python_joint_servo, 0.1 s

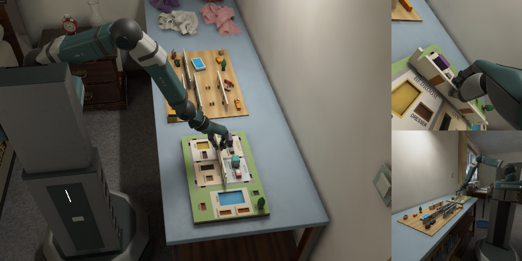R joints 103 60 96 -18 -17, -75 -610 77, -20 -8 -98, 1 -100 8, 0, tips 16 39 124, 25 54 126, 7 54 125. Torso joints 758. Base. Camera -1049 -376 1214, 68 -10 -72, -14 -99 0
arm.servo_j([1.795, 1.041, 1.671, -0.317, -0.294])
arm.gripper.move(0.000)
arm.move_thumb(0.016, 0.039, 0.124)
arm.move_index(0.025, 0.054, 0.126)
arm.move_middle(0.007, 0.054, 0.125)
torso.move(0.758)
base.move(0.000, 0.000, 0.000)

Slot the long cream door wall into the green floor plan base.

arm.servo_j([1.796, 1.053, 1.665, -0.323, -0.294])
arm.move_thumb(0.018, 0.059, 0.116)
arm.move_index(0.022, 0.043, 0.122)
arm.move_middle(0.006, 0.045, 0.121)
base.move(0.000, 0.000, 0.001)
